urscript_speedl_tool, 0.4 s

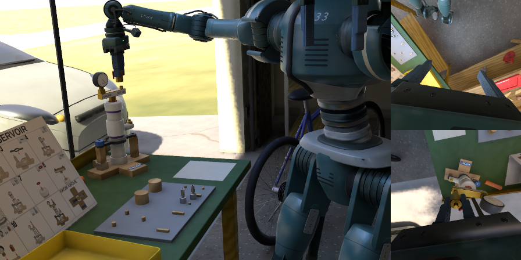R -272 247 1686, 0 100 0, -26 0 -96, 24. L 233 97 890, 0 100 0, 48 0 -88, 110. Base. Camera 579, -2 26 96, 100 6 0

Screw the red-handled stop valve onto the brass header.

speedl(in_tool([0.001, 0.000, 0.007, 0.00, 0.00, 0.00]), a=5) # right
rq_move(255) # right
speedl(in_tool([0.000, 0.000, 0.000, 0.00, 0.00, 0.00]), a=5) # left
rq_move(0) # left
set_base([0.000, 0.000, 0.000])
